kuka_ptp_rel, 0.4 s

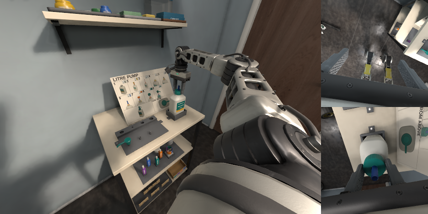R joints 118 75 -115 61 -85 95 83, 410 -597 188, 0 0 -100, 99 -14 0, 46. L joints 128 26 -109 77 -57 97 -133, 477 139 333, 0 0 -100, 0 -100 0, 110. Torso joints 377. Base. Head -49 34. Camera 98 -67 469, 55 -63 -55, -76 -66 0

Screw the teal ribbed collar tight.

R: PTP_REL {A1 -1.34, A2 0.18, A3 1.92, A4 0.06, A5 -0.70, A6 0.39, A7 38.61}
R: GRIP(39.9)
